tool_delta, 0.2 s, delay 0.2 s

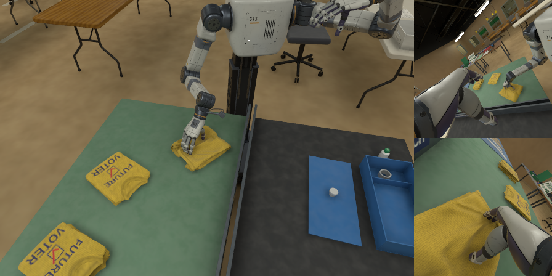R -55 949 887, -1 100 -1, -54 -2 -84, 96, tips 16 -9 122, 21 106 124, 4 106 125, -13 107 121, -28 103 103. L 415 404 942, -39 92 -4, 92 39 9, 96, tips 15 12 123, 21 -104 125, 4 -107 126, -12 -107 122, -28 -105 102. Camera 1769, 0 71 70, 100 0 0

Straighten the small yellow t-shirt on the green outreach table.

R506492502500499531500t503500500i500499500m500500500r500500500l500501500 L499500500t500500500i500498499m500500500r500500500l500501500
